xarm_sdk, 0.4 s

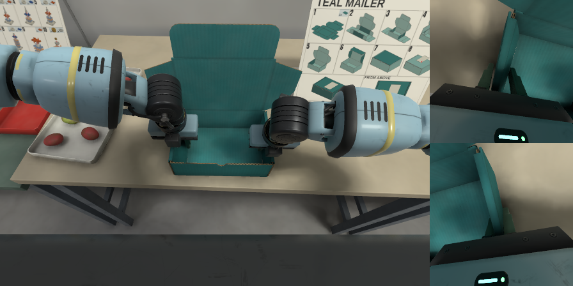R 491 -140 798, 31 0 -95, -3 -100 -1, 9. L 495 97 809, 15 0 -99, -2 -100 -1, 33. Base. Camera 183 0 1295, 54 0 -84, 0 -100 0
right.set_servo_cartesian([491.1, -140.0, 797.6, -179.6, -18.0, -1.7])
right.set_gripper_position(72)
left.set_servo_cartesian([495.1, 97.3, 808.6, -179.7, -8.7, -1.0])
left.set_gripper_position(257)
base.move(0.0, 0.0, 0.0)

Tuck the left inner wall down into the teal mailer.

right.set_servo_cartesian([491.6, -140.5, 787.5, -179.6, -18.6, -1.9])
right.set_gripper_position(57)
left.set_servo_cartesian([500.8, 105.1, 808.1, -179.4, -19.5, -0.8])
left.set_gripper_position(5)
base.move(0.0, 0.1, 0.0)
